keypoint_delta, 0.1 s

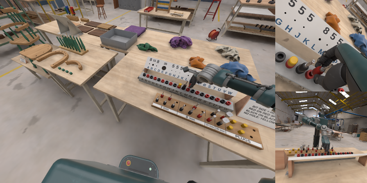R 370 503 443, 0 100 0, 46 0 89, 11, tips 15 32 124, 24 59 125, 6 55 125, -10 43 56, -22 41 51. Base. Camera 612, 0 79 61, 100 0 0

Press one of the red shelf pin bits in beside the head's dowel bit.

R499502498508500511498499493t502524491i497487495m499488494r500500500l501499501 B500500500
